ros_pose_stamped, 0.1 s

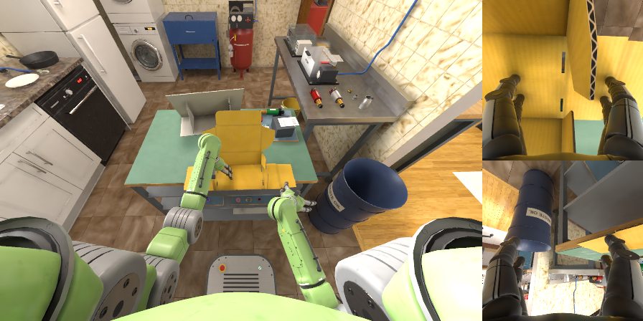R 407 -267 845, 50 -51 -70, 69 72 -3, 126, tips 18 -74 147, 18 74 147, -18 74 146, -18 -74 147. L 531 126 825, 1 0 -100, -4 100 0, 126, tips 18 74 147, 18 -74 147, -18 -74 147, -18 74 147. Base. Head 0 54. Camera 98 -1 1560, 58 0 -81, 0 -100 0
right_pose: {position: {x: 0.4071, y: -0.2672, z: 0.8453}, orientation: {x: 0.338, y: 0.857, z: -0.159, w: 0.355}}
right_gripper: {position: 0.1261}
right_thumb: {thumb_x: 0.0185, thumb_y: -0.0740, thumb_z: 0.1468}
right_index: {index_x: 0.0184, index_y: 0.0740, index_z: 0.1467}
right_middle: {middle_x: -0.0184, middle_y: 0.0740, middle_z: 0.1463}
right_ring: {ring_x: -0.0184, ring_y: -0.0744, ring_z: 0.1468}
left_pose: {position: {x: 0.5308, y: 0.1259, z: 0.8247}, orientation: {x: -0.021, y: 1.000, z: 0.000, w: 0.005}}
left_gripper: {position: 0.1261}
left_thumb: {thumb_x: 0.0182, thumb_y: 0.0741, thumb_z: 0.1467}
left_index: {index_x: 0.0184, index_y: -0.0739, index_z: 0.1465}
left_middle: {middle_x: -0.0184, middle_y: -0.0739, middle_z: 0.1472}
left_ring: {ring_x: -0.0184, ring_y: 0.0738, ring_z: 0.1469}
base: {forward: 0.0000, left: 0.0000, turn_left: 0.000}
head: {pan: 0.001, tilt: 0.949}

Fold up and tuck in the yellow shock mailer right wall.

right_pose: {position: {x: 0.3835, y: -0.2706, z: 0.8115}, orientation: {x: 0.357, y: 0.821, z: -0.182, w: 0.407}}
right_index: {index_x: 0.0184, index_y: 0.0743, index_z: 0.1462}
right_middle: {middle_x: -0.0184, middle_y: 0.0745, middle_z: 0.1462}
right_ring: {ring_x: -0.0184, ring_y: -0.0753, ring_z: 0.1467}
left_pose: {position: {x: 0.5283, y: 0.1267, z: 0.8090}, orientation: {x: -0.021, y: 1.000, z: 0.000, w: 0.001}}
left_gripper: {position: 0.1175}
left_thumb: {thumb_x: 0.0170, thumb_y: 0.0622, thumb_z: 0.1505}
left_index: {index_x: 0.0184, index_y: -0.0595, index_z: 0.1515}
left_middle: {middle_x: -0.0184, middle_y: -0.0685, middle_z: 0.1495}
left_ring: {ring_x: -0.0184, ring_y: 0.0697, ring_z: 0.1481}
base: {forward: 0.0000, left: -0.0001, turn_left: 0.000}
